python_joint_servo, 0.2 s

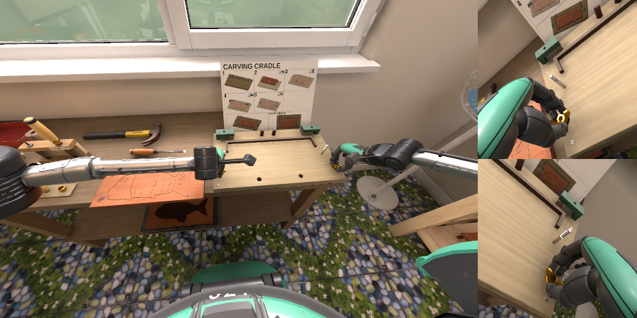R joints 43 91 -65 109 54 -28 40, 455 -429 18, 1 0 -100, 100 0 1, 18, tips 15 30 124, 24 64 126, 6 63 125, -10 40 66, -22 39 60. L joints 79 33 -98 114 30 -79 92, 459 20 37, 1 -1 -100, -100 0 -1, 9, tips 15 -33 124, 24 -57 126, 6 -56 125, -10 -42 59, -21 -41 54. Torso joints 231. Base. Head -6 44. Camera 140 -8 511, 61 -8 -79, -10 -99 2
right.servo_j([0.752, 1.595, -1.138, 1.896, 0.948, -0.492, 0.695])
right.gripper.move(0.018)
right.move_thumb(0.015, 0.030, 0.124)
right.move_index(0.024, 0.064, 0.126)
right.move_middle(0.006, 0.063, 0.125)
right.move_ring(-0.010, 0.040, 0.066)
right.move_little(-0.022, 0.039, 0.060)
left.servo_j([1.384, 0.573, -1.711, 1.998, 0.522, -1.372, 1.602])
left.gripper.move(0.009)
left.move_thumb(0.015, -0.033, 0.124)
left.move_index(0.024, -0.057, 0.126)
left.move_middle(0.006, -0.056, 0.125)
left.move_ring(-0.010, -0.042, 0.059)
left.move_little(-0.021, -0.041, 0.054)
torso.move(0.231)
base.move(0.000, 0.000, 0.000)
head.move(-0.106, 0.767)

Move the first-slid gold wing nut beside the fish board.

right.servo_j([0.752, 1.596, -1.138, 1.898, 0.945, -0.493, 0.697])
right.move_ring(-0.010, 0.041, 0.066)
left.servo_j([1.351, 0.567, -1.728, 1.970, 0.485, -1.347, 1.611])
left.gripper.move(0.000)
left.move_thumb(0.016, -0.039, 0.123)
left.move_index(0.023, -0.052, 0.125)
left.move_middle(0.006, -0.055, 0.124)
